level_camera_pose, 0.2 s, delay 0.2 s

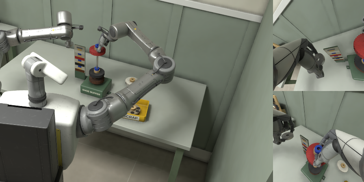R -130 893 1545, -47 89 -1, -2 0 100, 17, tips 16 27 122, 18 70 123, 7 49 67, -11 46 60. L -295 901 1571, 0 100 0, 14 0 -99, 26, tips 15 -20 122, 17 -77 124, 7 -49 68, -11 -47 60. Base. Camera 1929, 6 60 79, 99 -10 0
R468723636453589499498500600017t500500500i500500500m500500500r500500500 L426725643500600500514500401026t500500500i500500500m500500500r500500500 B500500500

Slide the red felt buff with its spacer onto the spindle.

R468738636453589499498500600002t500513497i503488495r500499501 L426725643500600500514500401012t503489498i502512496
